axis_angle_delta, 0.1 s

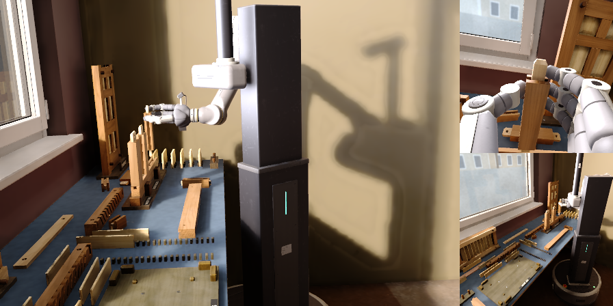R 485 198 287, 56 83 1, 82 -56 10, 27, tips 0 -26 176, 30 21 178, 0 24 179, -30 21 178. Base. Camera -1324 981 529, 82 -53 -21, -55 -83 -4

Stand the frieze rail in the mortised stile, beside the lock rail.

position: 0.6 0.4 -1.7; rotation: -0.13 0.21 -0.97 0.7; gripper: 1.3; thumb: 0.0 2.5 -1.0; index: 0.0 -1.3 -0.4; middle: 0.0 -1.5 -0.5; ring: 0.0 -1.4 -0.5
base: 0.0 0.0 0.0
